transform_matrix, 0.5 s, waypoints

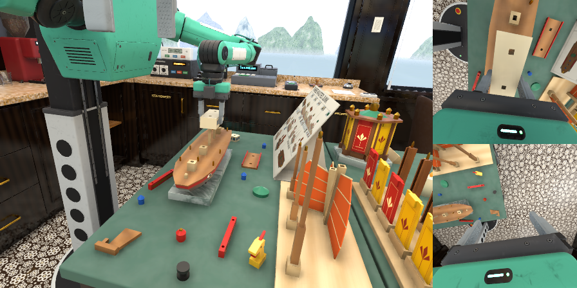R 443 -496 1219, 0 0 -100, 0 -100 0, 110. L 379 26 975, 1 0 -100, 100 4 1, 54. Base. Camera 586 -742 1200, -22 91 -36, 97 25 4
right matrix: 1.000 0.000 -0.002 0.443 0.000 -1.000 0.002 -0.496 -0.002 -0.002 -1.000 1.219; gripper: 0.110
left matrix: -0.038 0.999 0.011 0.379 0.999 0.038 -0.003 0.026 -0.003 0.011 -1.000 0.975; gripper: 0.054
base: 0.000 0.000 0.000

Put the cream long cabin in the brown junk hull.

right matrix: 1.000 0.001 -0.001 0.443 0.001 -1.000 0.001 -0.495 -0.001 -0.001 -1.000 1.219
left matrix: -0.038 0.999 0.011 0.380 0.999 0.038 -0.003 0.026 -0.003 0.011 -1.000 0.951; gripper: 0.044
